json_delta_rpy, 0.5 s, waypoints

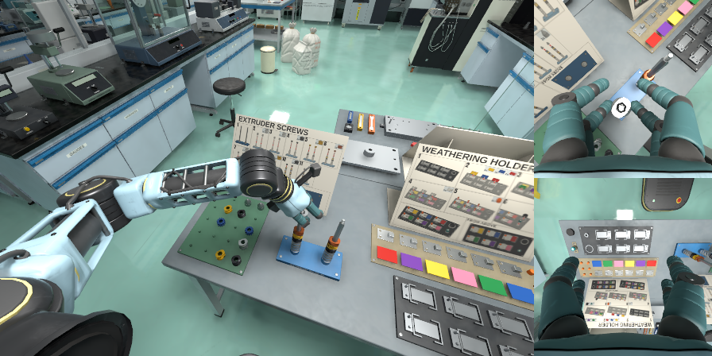R 359 -427 432, 0 0 -100, 0 100 0, 112, tips 19 -66 131, 19 66 131, -19 66 131, -19 -66 131. L 474 34 234, 40 -43 -81, -73 -68 0, 36, tips 19 26 131, 19 -26 131, -19 -22 134, -19 18 132. Base. Head 19 46. Camera 130 25 687, 66 23 -72, 32 -95 0

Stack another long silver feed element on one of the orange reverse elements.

{"right": {"position": {"x": -0.1, "y": 0.5, "z": 0.2}, "rotation": {"roll": -0.1, "pitch": -0.1, "yaw": 0.0}}, "left": {"position": {"x": 0.0, "y": 0.0, "z": -54.0}, "rotation": {"roll": 0.0, "pitch": 0.0, "yaw": 0.2}, "thumb": {"thumb_x": 0.0, "thumb_y": 0.2, "thumb_z": 0.0}, "index": {"index_x": 0.0, "index_y": -0.3, "index_z": 0.1}, "middle": {"middle_x": 0.0, "middle_y": 10.1, "middle_z": -2.1}, "ring": {"ring_x": 0.0, "ring_y": -11.6, "ring_z": -3.7}}, "head": {"pan": -0.2, "tilt": 0.0}}
